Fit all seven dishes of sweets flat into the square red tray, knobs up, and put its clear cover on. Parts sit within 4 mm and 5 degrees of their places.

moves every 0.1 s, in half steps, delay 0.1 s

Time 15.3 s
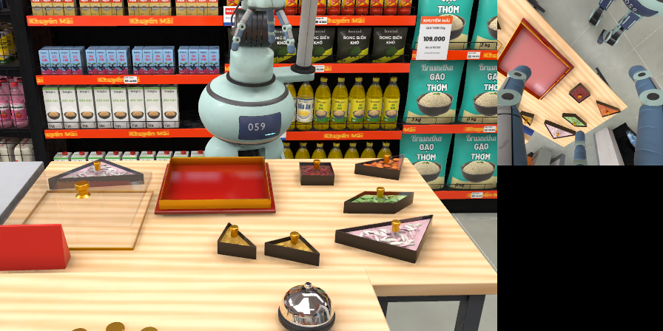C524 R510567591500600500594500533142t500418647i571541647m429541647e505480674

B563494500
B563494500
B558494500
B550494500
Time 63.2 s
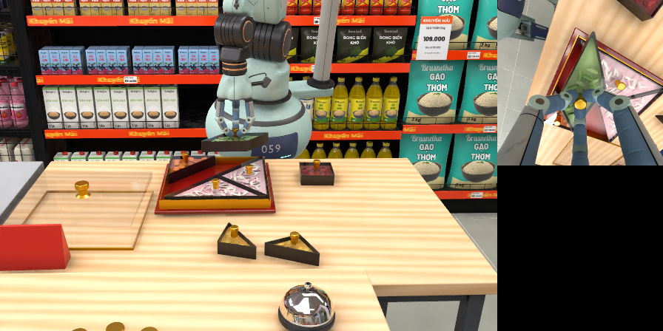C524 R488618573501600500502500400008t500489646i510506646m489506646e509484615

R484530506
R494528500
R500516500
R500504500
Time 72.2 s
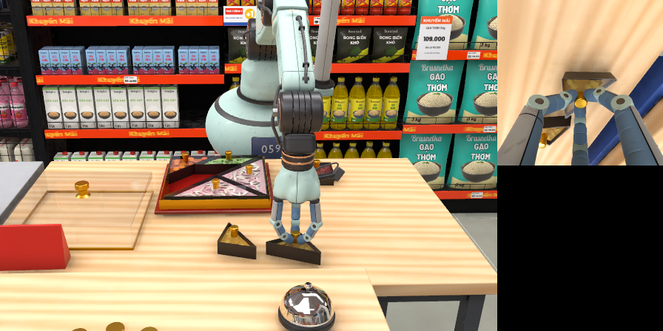C524 R523634477500600500494500400009t500488646i512507646m491506646e518536556

R500434500
R500422500t500514492i483490489m518489488
R498426501500502500500t500515492m519489487
R491442508500506500500i482489489
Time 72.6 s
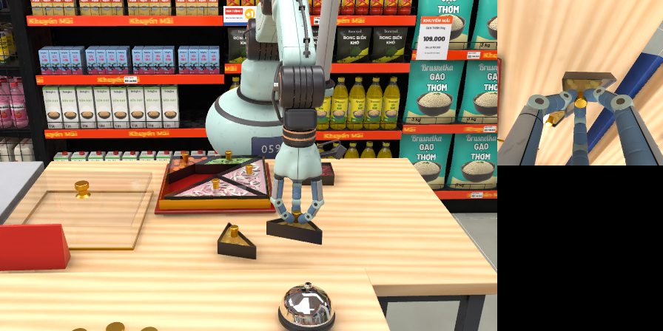C524 R523620477500600500493500400008t500488646i512507646m491506646e518529560

R479460518500510500500
R458474534500520500500
R440482549500530500500
R424488565502538499500
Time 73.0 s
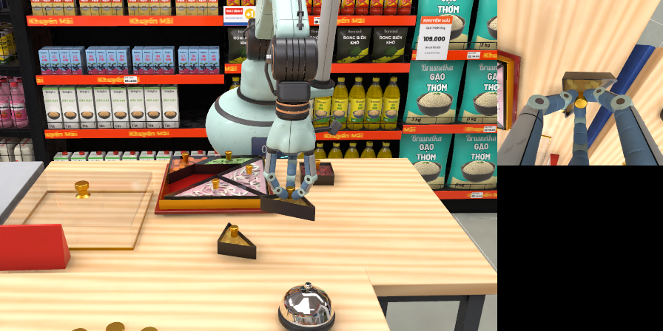C524 R516612482500600499482500402008t500488646i512507646m491506646e514519566

R415492573503542500500
R411496574501544502500
R409500576501544502500
R412500576500544500500
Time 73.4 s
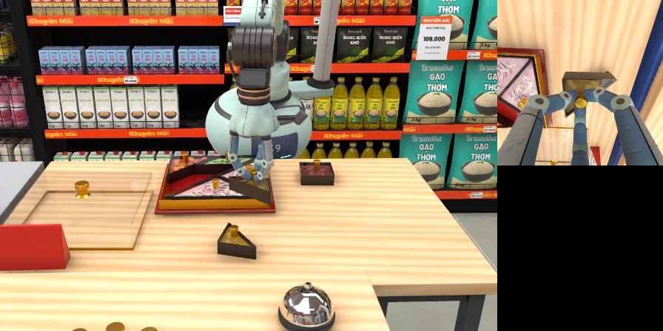C524 R498611498500600500452500412008t500488646i512507646m491506646e507507576

R411498577500544500500
R411498577501544502500
R409500576503544500500
R411500574503544500500
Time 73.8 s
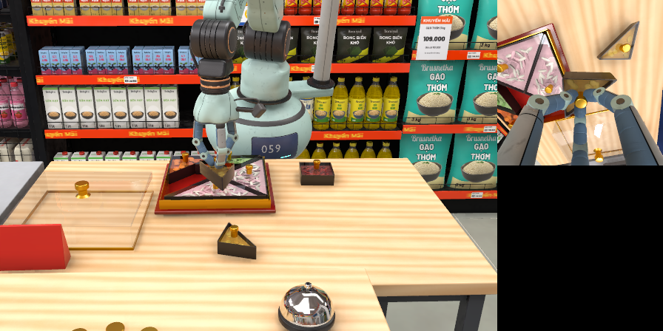C524 R479611514500600499426500433008t500488646i512507646m491506646e500500585

R412500573501544502500
R423506567501540502500
R433516557501534502500
R450532540501524502500
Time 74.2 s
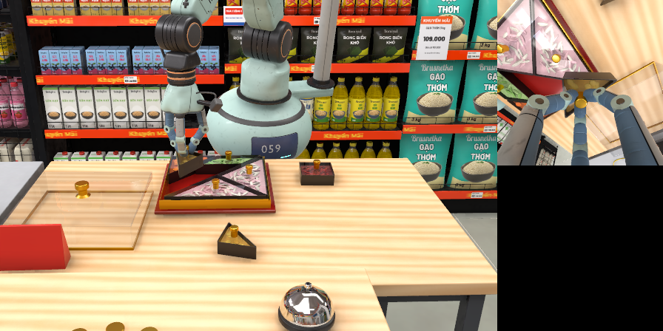C524 R459612531500600500408500462008t500488646i512507646m491506646e493497590

R471544525501514502500
R486550512
R497548503500502500500
R502530499
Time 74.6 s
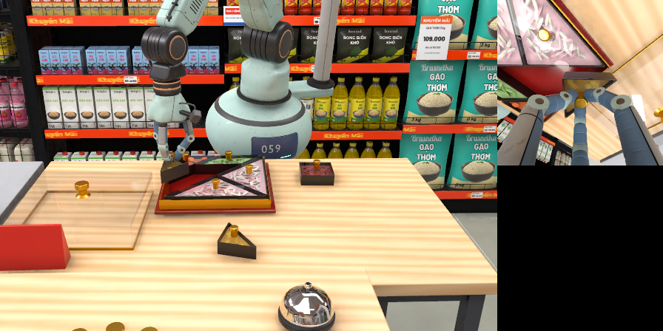C524 R455621534500600500405500468008t500488646i512507646m491506646e489501587

hold
R501500502
hold
hold
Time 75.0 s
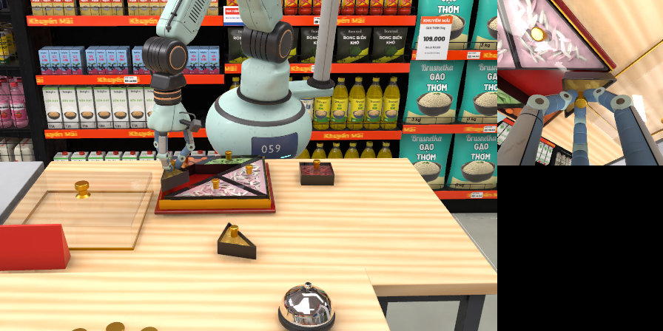C524 R455624534500600500405500468008t500488646i512507646m491506646e489501586

R500500500501498502500
R500504503503496503500
R500508503
R500510500
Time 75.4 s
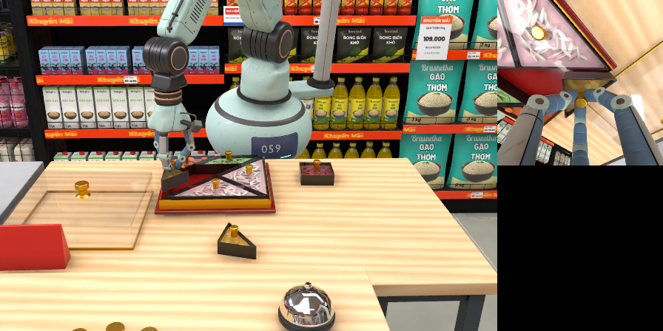C524 R455625534499600501406499466008t500488646i512507646m491506646e489502586

R500510500
R500510500
R500510500
R500512500
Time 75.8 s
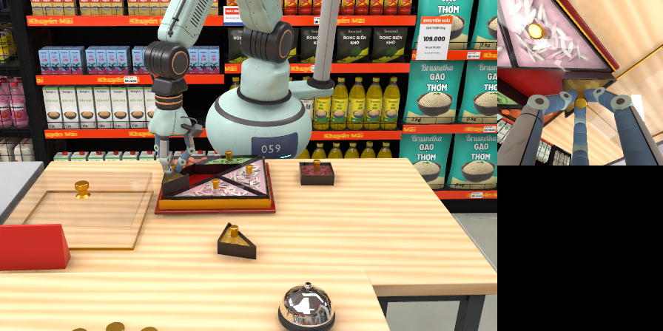C524 R455627534499600501406499466008t500488646i512507646m491506646e489503584

R500512500
R500510500
R500510500
R500512500
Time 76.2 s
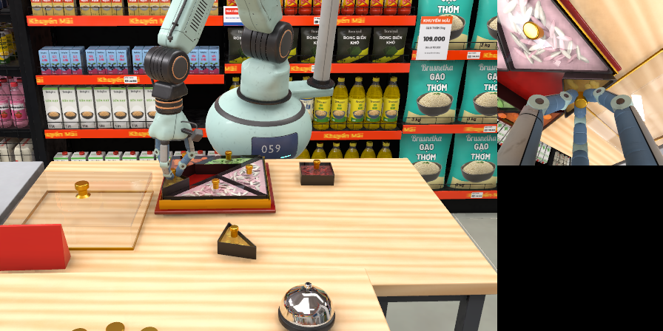C524 R455629534499600501406499466008t500488646i512507646m491506646e488504583

R500512500
R500510500
R498510501
R498510501
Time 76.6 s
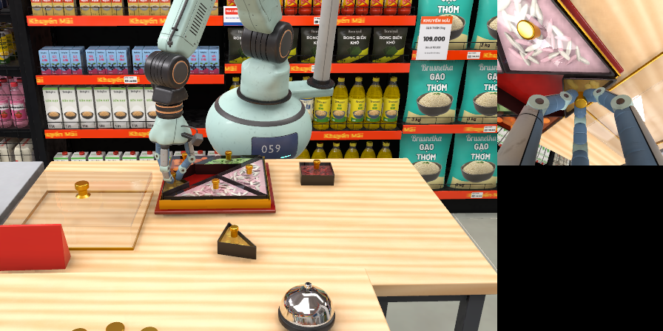C524 R455632534499600501406499466008t500488646i512507646m491506646e487505582

R500512500
R502510499
hold
R500500500
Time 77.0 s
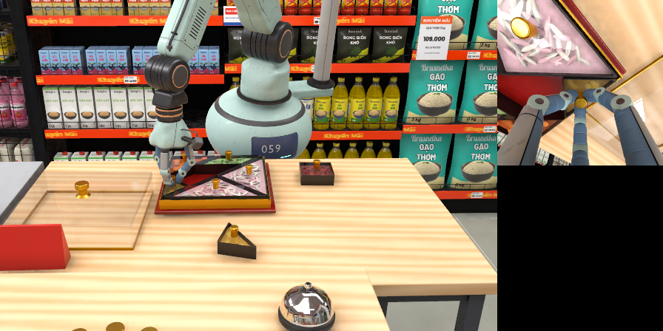C524 R455634534499600501406499466008t500488646i512507646m491506646e487506581

hold
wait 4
R500498500t500507497i491494495m510494495
R500496500t500501500i499500500m501500500
R500496500t500498500i502501500m498501500
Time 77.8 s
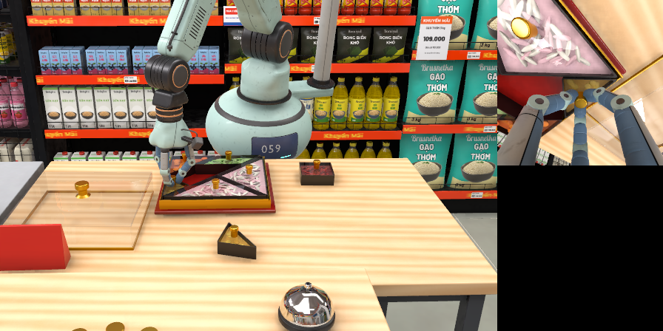C524 R455633534499600501406499466010t500487647i512507646m490506647e487506582

R500496500t500496499i503502499m497502499
Rt500490499i509505499m489506499
R500496500t500482500i516509500m482510499
R500490500t500487500i512507500m486508500
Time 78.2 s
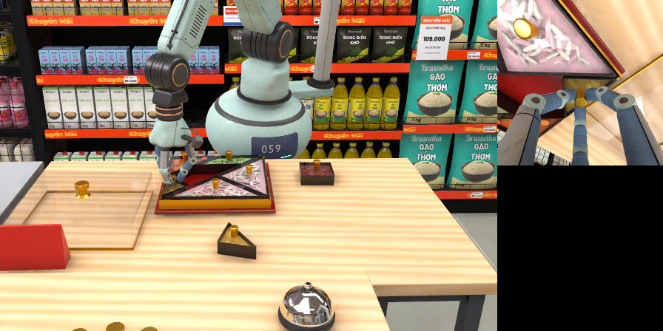C524 R455633534499600501406499466024t500480646i518511646m484510646e487505582

R500484500t500493501i506503501m493504501
R500470500
R501456502
R512456505500502500500
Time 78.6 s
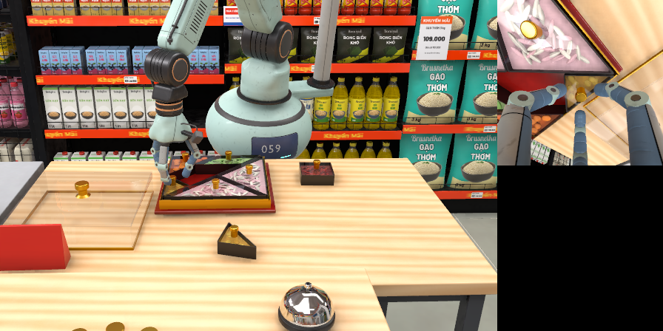C524 R455626534499600501406499466045t500469647i527515647m473515647e489502585

R528466511502506499500i499500500
R553478518502510499500
R577486528500514500500
R598490537500520500500
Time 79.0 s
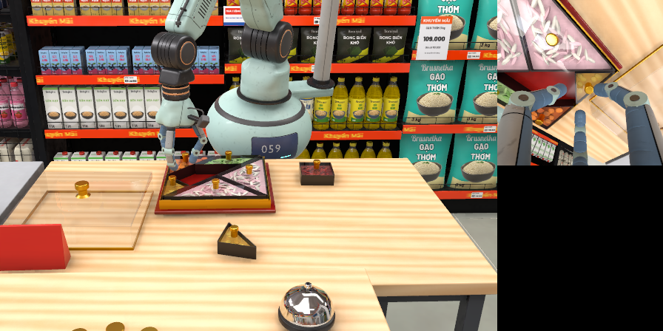C524 R466621539499600501404499473045t500470647i526515647m474515647e496496591

R610494542500522500500
R613498542499522498500
R616500543500522497500
R614500544500522497500
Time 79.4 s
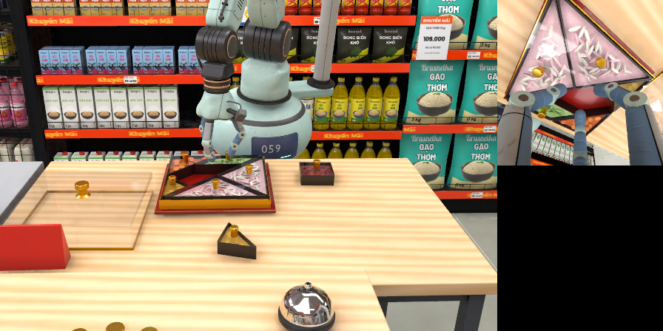C524 R490620548499600501401499489045t500470647i526515647m474515647e507490599

R614500544500524497500
R613498542500524497500
R616500543502522499500
R616502543499522498500
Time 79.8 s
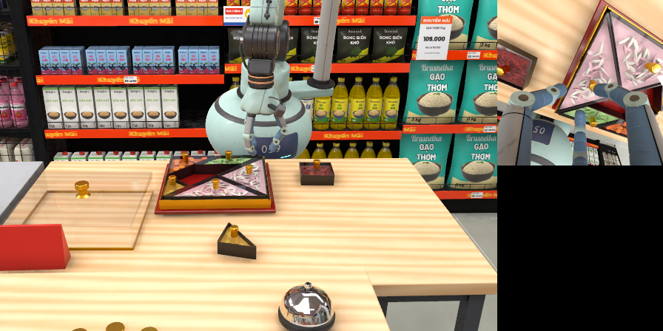C524 R515620557499600501400499507045t500470647i526515647m474515647e516487607

R613504542499522498500
R602510539500520497500
R588516532500518497500
R564524522500512497500
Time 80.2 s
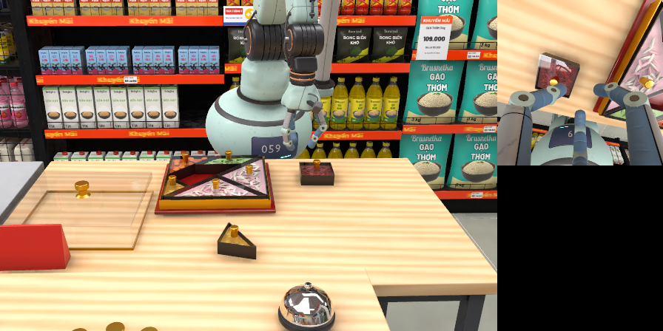C524 R535622565499600500402499520045t500470647i526515647m474515647e522486610

R539530514502508499500
R518528506
R506522500
R500514500
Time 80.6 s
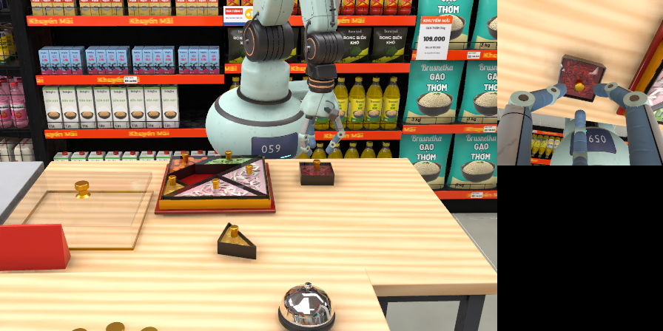C524 R542627568499600500403499525045t500470647i526515647m474515647e526489605

hold
R500500500
hold
hold
hold
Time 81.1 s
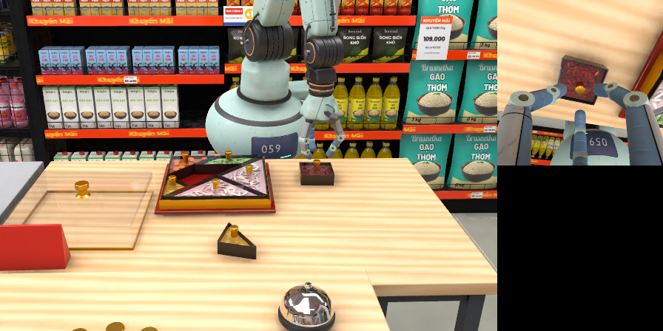C524 R542629568500600500403500525045t500470647i526515647m474515647e526489604

R500512497t500506500i496497500m505497500
R500524497
R500532497t500506500i495497500m505497500
R502530499t500506500i495497500m505497500
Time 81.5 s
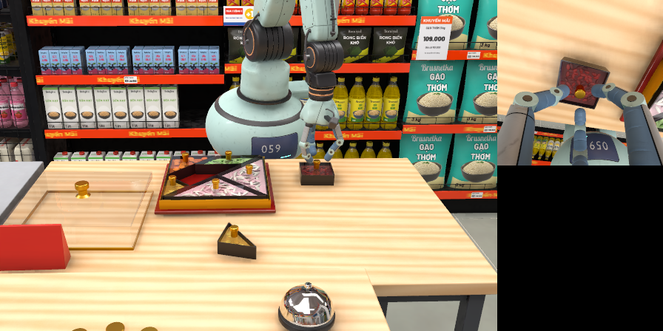C524 R542633567500600500403499525034t500475647i522513647m478513647e528491600

R500522500t500506500i495497500m505497500
R500514500t500506500i495497500m505497500
Rt500506500i495497500m505497500
Rt500506500i495497500m505497500
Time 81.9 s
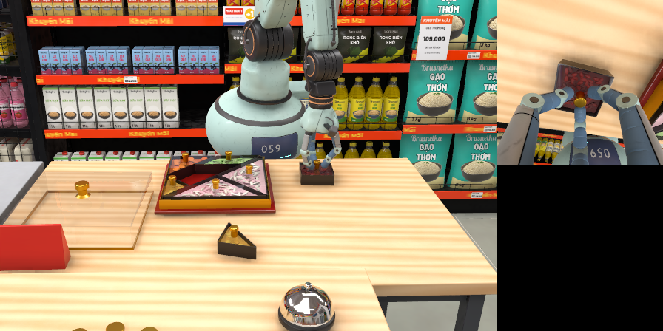C524 R543636567500600500403500525019t500484647i516509647m484509647e529493597

Rt500506500i495497500m505497500
Rt500506500i495497500m505497500
Rt500501499i497498499
Rt500506496i492496495m508495495
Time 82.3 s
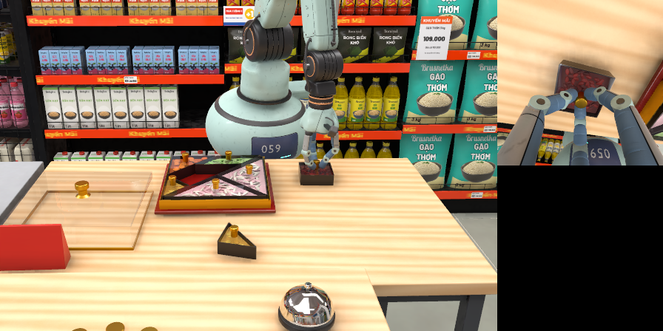C524 R543636567500600500403500525012t500487648i513508648m487508648e529493597

Rt500512493i485492491m515491490
Rt500516491i481489487m520489486
Ri482490489m519490488
Rt500514493m518490488
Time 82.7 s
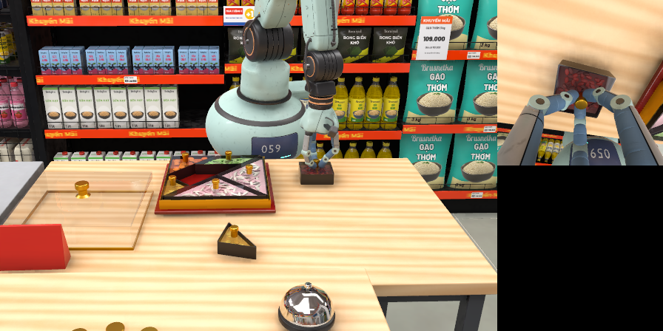C524 R543636567500600500403500525008t500489646i511506646m489506646e529493597

R500498500t500513493
R500488500
R500474500
R500452500
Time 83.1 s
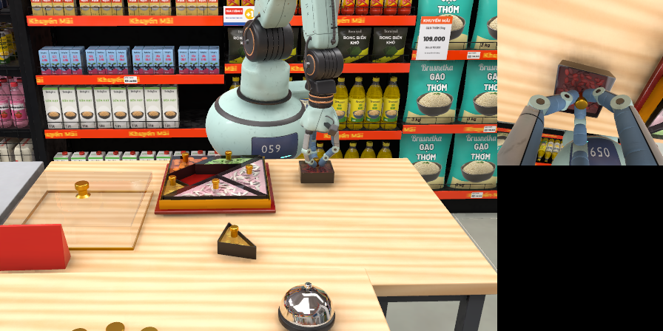C524 R543633567500600500403500525008t500489646i511506646m489506646e528492599

R499434498
R487434498500504500500
R472446495500508500500
R446460486500514500500
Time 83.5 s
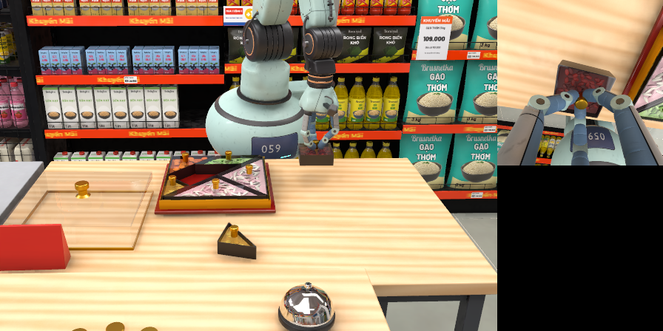C524 R540621567500600500404500528008t500489646i511506646m489506646e522486611

R419472480500522500500
R400484476500528500500
R387492473500530500500
R380498471501532502500
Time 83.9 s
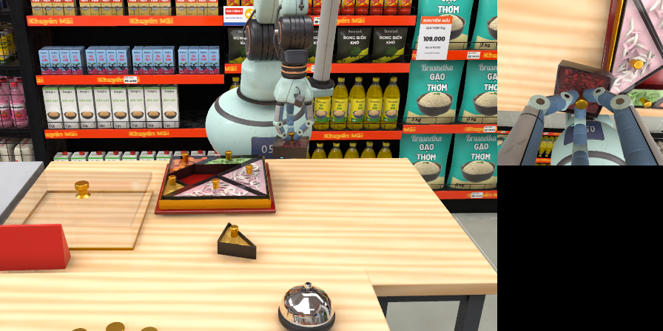C524 R519616562501600500411501546008t500489646i511506646m489506646e516484614

R379500473500532503500
R377502474500534503500
R379500473500534503500
R379502473500532503500
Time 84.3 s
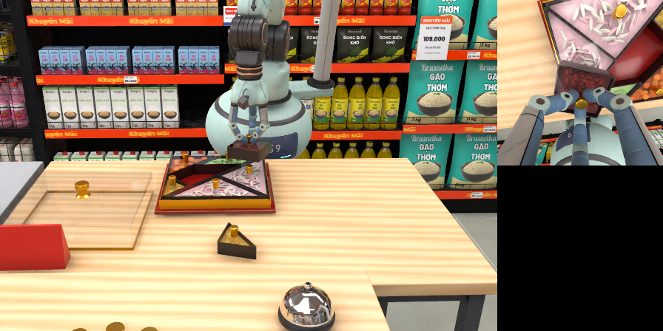C524 R493616556501600500425501566008t500489646i511506646m489506646e509486608

R381502473500532503500
R391506475500530503500
R407512478501526502500
R433520484500518503500
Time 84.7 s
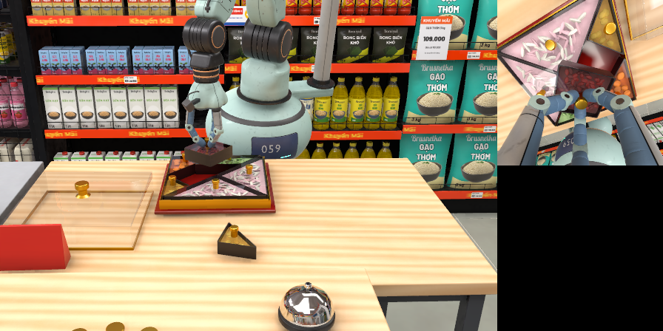C524 R468618550501600500442500582008t500489646i511506646m489506646e500490600

R461528491500510503500
R482530497
R493528498498502501500
R500518500
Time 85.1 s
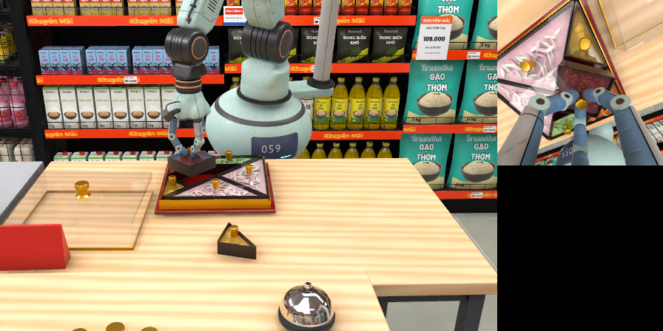C524 R464623549500600500445500584008t500489646i511506646m489506646e495494595

hold
hold
hold
R500500500503500500500
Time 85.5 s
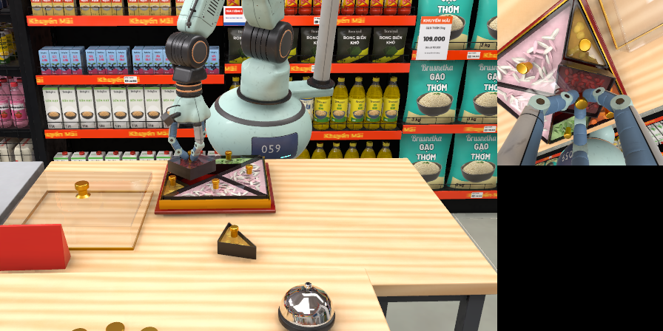C524 R465624549500600500445500584008t500489646i511506646m489506646e495494594

R499502498506500500500
R500506497506500500500
R500508497
R500510500
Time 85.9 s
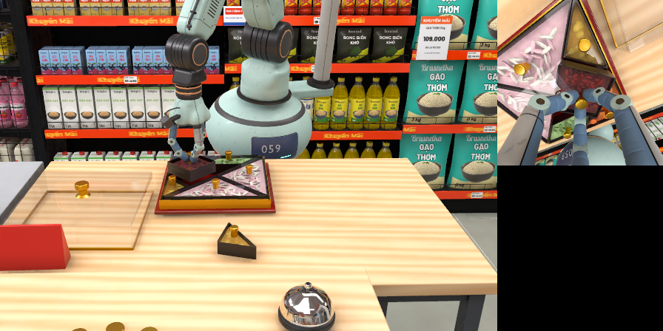C524 R464626549500600503445497584008t500489646i511506646m489506646e495495593

R501510502
R500510500
R500510500
R500512500
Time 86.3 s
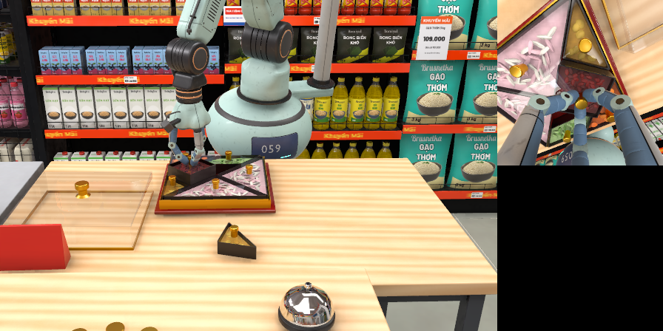C524 R464628549500600503445497584008t500489646i511506646m489506646e494496591

R500512500t500512494i482490489m519490488
R500510500
R500510500
R500510500
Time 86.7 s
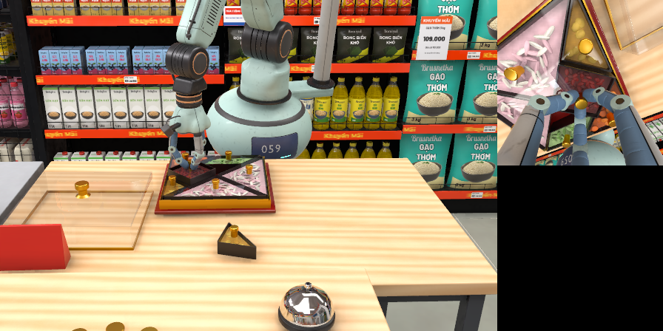C524 R464630549500600503445498584008t500489646i511506646m489506646e493498590

R500510500
R500510500
R501510502
R500510500
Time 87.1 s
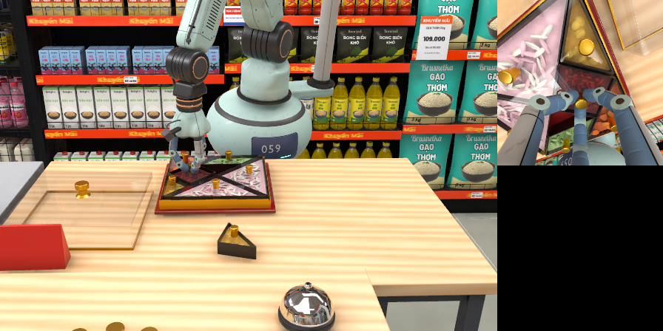C524 R465633549500600503445498584008t500489646i511506646m489506646e492499588

R500510500
R500508500
R500500500
hold
hold
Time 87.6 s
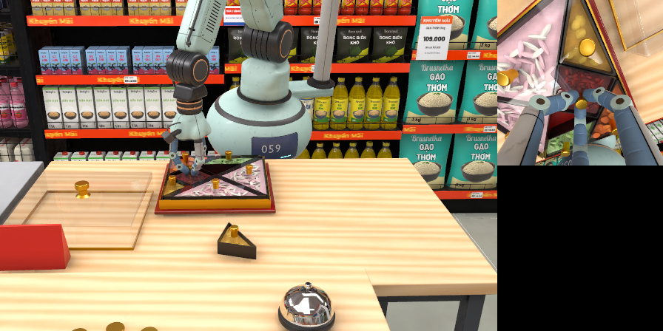C524 R465634549500600503445498584008t500490646i511506646m489506646e492499587

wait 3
R500498500t500510495i485492491m516492490
R500496500t500504498i494497497m506497497
Rt500499500i501500500m499500500
R500496500t500497500i502501500m498501500
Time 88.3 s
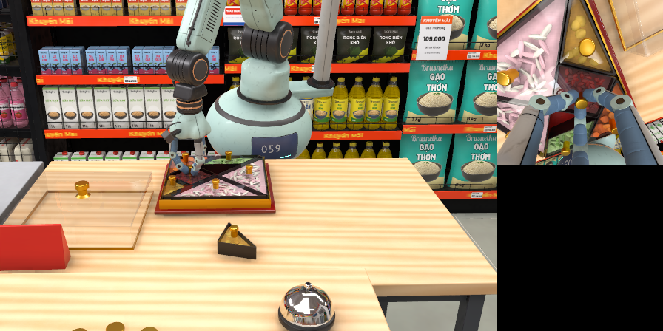C524 R465633549500600503445498584010t500488646i512507646m488507647e492499588

R500496500t500495500i504502500m496502500
R500494500t500483500i514508500m487508500
R500490500t500483500i517510499m484509499
R500484500t500488500i510507500m489507500
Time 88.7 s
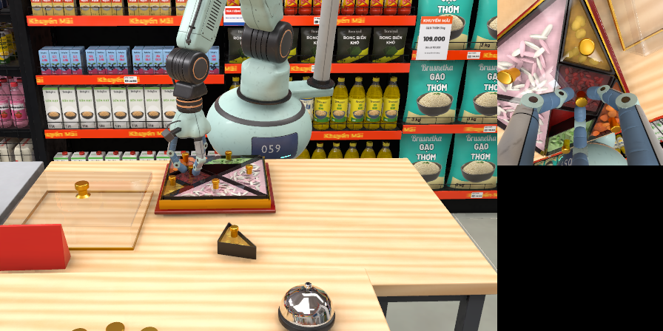C524 R465632549500600503445498584037t500474646i524513646m478513646e493498589

R500468500t500496500i503502500m496502500
R502454499
R504448489
R510448475
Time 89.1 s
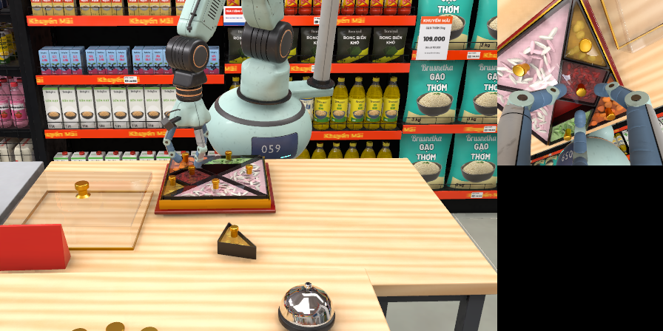C524 R465623548500600503445498584045t500470646i527515646m474515646e495494594

R520458453
R529472430
R538484409499500498500
R543492402
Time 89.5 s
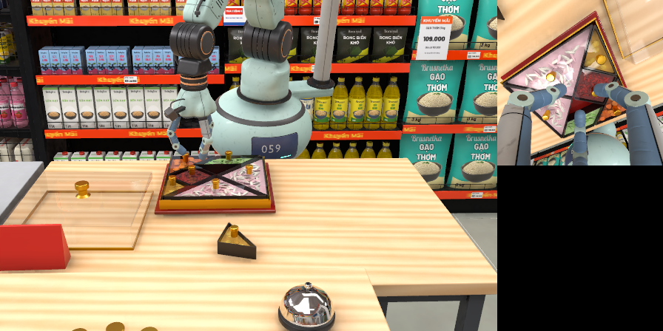C524 R471616534500600503445498584045t500470646i527515646m474515646e499496591

R543498400497500500500
R544500398
R544502398
R544502398
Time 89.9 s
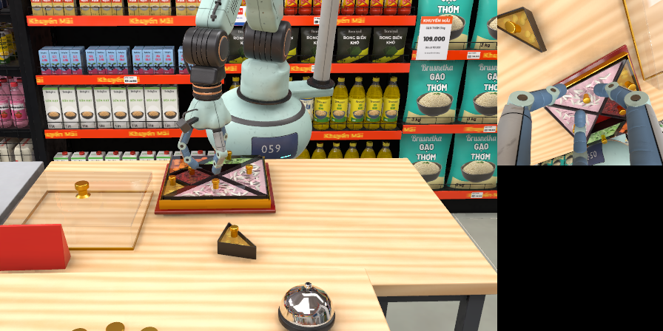C524 R481616512499600502445498584045t500470646i527515646m474515646e501504579

R545504396496500498500
R544508398
R539516408
R533526422
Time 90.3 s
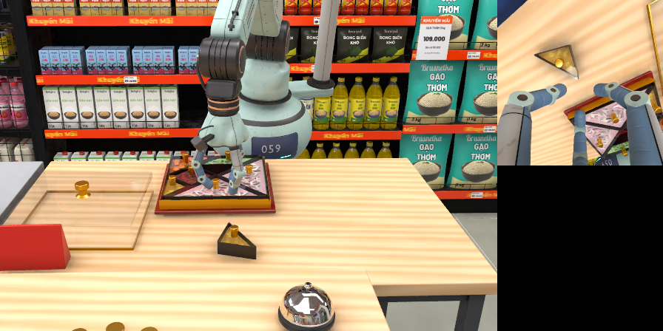C524 R490617491500600501445499584045t500470646i527515646m474515646e503517567

R524538445
R514546467497500500500
R505544485
R502536496
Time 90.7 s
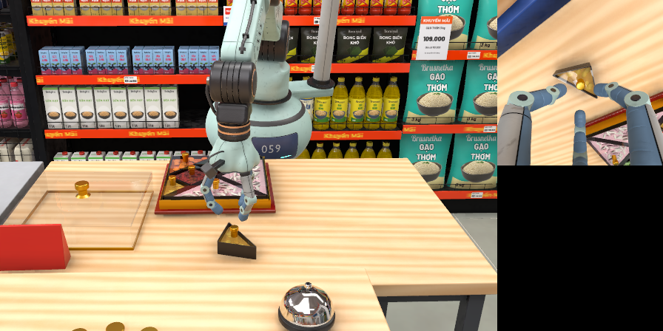C524 R494626482500600501445500584045t500470646i527515646m474515646e504528560

R500520500
hold
hold
hold
R497510503t500504500i497498500m504498500
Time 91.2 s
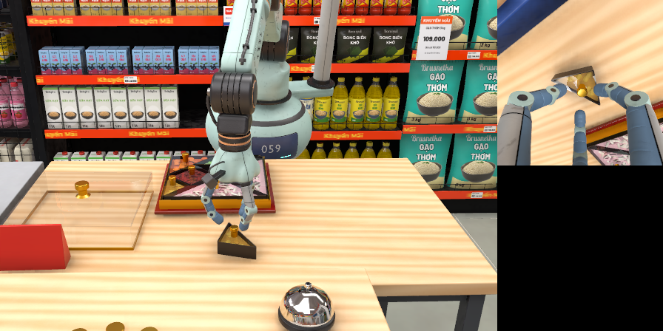C524 R494629482500600500445500584045t500470646i527515646m474515646e504529560

R497522503
R497530503t500504500i497498500m504498500
R498528501t500504500i497498500m504498500
R498522501t500504500i497498500m504498500
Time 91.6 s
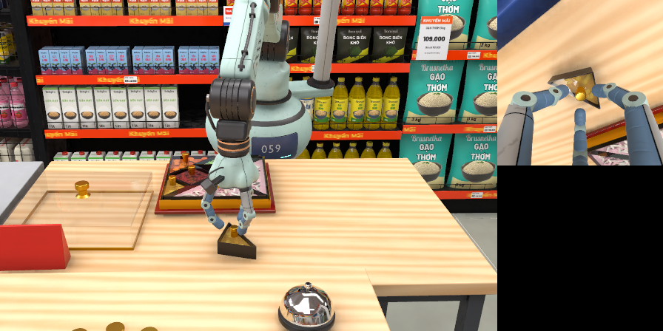C524 R493633482500600500445500584037t500474646i524513646m478513646e504531558

R500512500t500504500i497498500m504498500
R500506500t500504500i496498500m504498500
Rt500504500m504498500
Rt500504500i496498500m504497500
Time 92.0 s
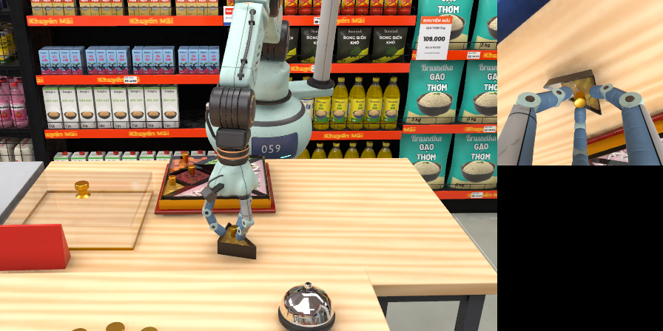C524 R493636483500600500445500584027t500479646i520511646m482511647e504532558

Rt500504500i496498500m504497500
Rt500504500m504497500
Rt500504500i496498500m504498500
Rt500504500i496498500m504498500
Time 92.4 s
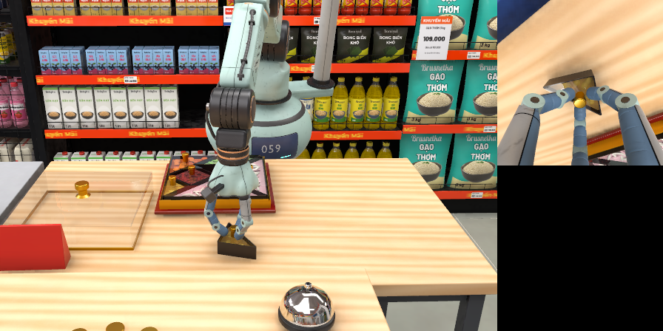C524 R493636482500600500445500584016t500485646i515509646m487507647e504532558

Rt500504500m505497500
Rt500499500i496498500m501499500
Rt500503498i496498498m505497497
Rt500509496i489494494m512493493
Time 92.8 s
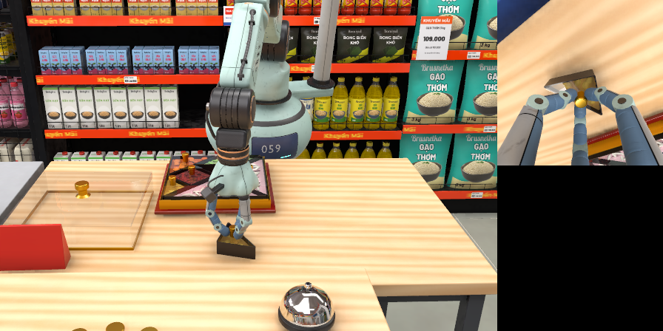C524 R493636483500600500445500584013t500485647i513508647m488506648e504532558

Rt500515492i484490489m518490488
Rt500514493i483490489m518490488
hold
hold
R500488500
